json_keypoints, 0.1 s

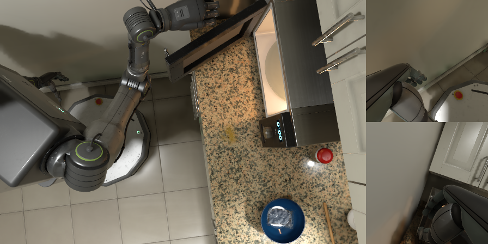R 678 -214 1195, 57 -10 -82, 60 -63 49, 30, tips 18 32 148, 25 79 150, 5 80 149, -15 80 145, -33 83 130. L 125 293 489, -13 -47 -87, -76 -51 40, 114, tips 18 13 147, 25 -124 148, 5 -125 149, -15 -125 145, -33 -123 122. Camera 286 -434 2098, 6 5 -100, 61 -79 0
{"right": {"points": [610.0, -201.8, 1292.9, 662.9, -198.0, 1182.3, 692.8, -229.2, 1206.8], "thumb": [18.3, 32.0, 148.0], "index": [24.8, 79.2, 149.5], "middle": [4.8, 79.8, 149.3], "ring": [-15.1, 80.4, 144.8], "little": [-33.0, 82.7, 130.2]}, "left": {"points": [141.1, 350.3, 593.0, 73.9, 259.1, 515.1, 176.4, 327.6, 462.0], "thumb": [18.1, 12.6, 147.0], "index": [25.1, -124.3, 148.3], "middle": [4.8, -124.7, 149.1], "ring": [-14.9, -125.3, 144.6], "little": [-33.5, -123.2, 122.3]}}

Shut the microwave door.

{"right": {"points": [618.8, -208.6, 1264.8, 662.4, -210.7, 1150.3, 694.2, -240.6, 1173.7], "index": [24.8, 79.1, 149.6], "middle": [4.8, 79.8, 149.4], "ring": [-15.2, 79.8, 144.9], "little": [-32.9, 82.5, 130.2]}, "left": {"points": [140.6, 350.1, 593.3, 73.5, 259.0, 515.2, 176.1, 327.5, 462.4]}}
